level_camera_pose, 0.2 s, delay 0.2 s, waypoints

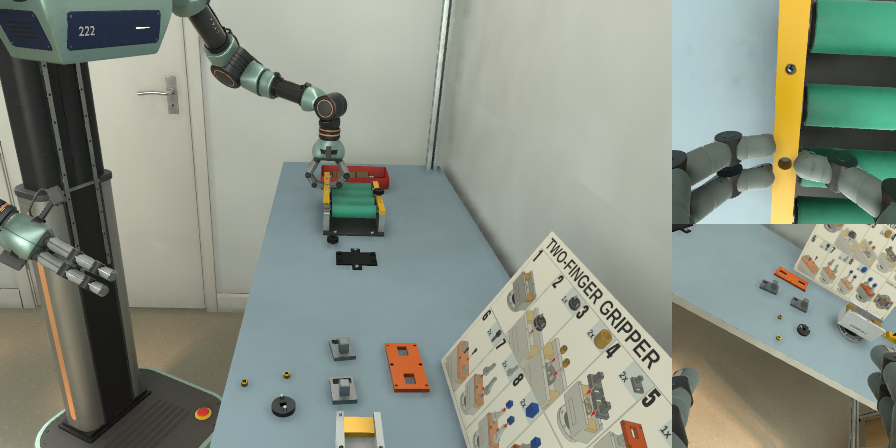R -333 403 688, 83 56 7, 35 -41 -84, 126, tips 0 -75 146, 12 74 147, -12 74 147. L -10 520 1421, -3 100 0, 100 3 1, 11, tips 0 15 129, 12 -13 130, -12 -13 130. Base. Camera 1406, 1 41 91, 100 -3 0
R417601422583556507535459416126t500500500i500500500m500500500 L497630605497600500600503501011t500500500i500500500m500500500 B500500500

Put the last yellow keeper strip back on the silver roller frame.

L497634605497600500600503501000t500494497i500506498m500506497
